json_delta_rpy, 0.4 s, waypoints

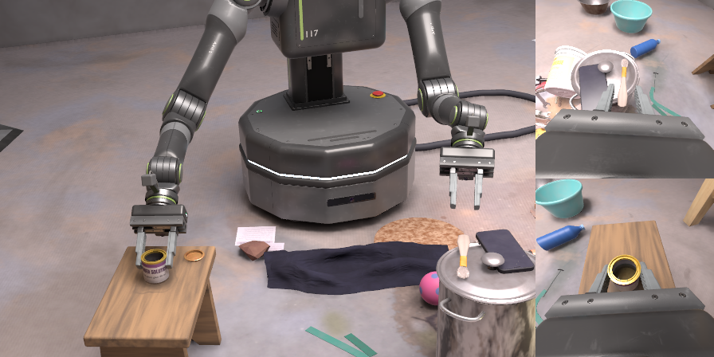R 706 -549 282, 79 -23 -56, -27 -96 1, 50. L 759 96 338, 76 -35 -55, -42 -91 0, 36. Camera 2053 -523 1121, -88 14 -45, 19 98 -7

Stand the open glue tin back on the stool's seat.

{"right": {"position": {"x": -0.1, "y": 0.6, "z": -2.2}, "rotation": {"roll": -0.1, "pitch": 0.1, "yaw": 0.0}, "grip": 0.37}, "left": {"position": {"x": 0.0, "y": 0.0, "z": 0.1}}}
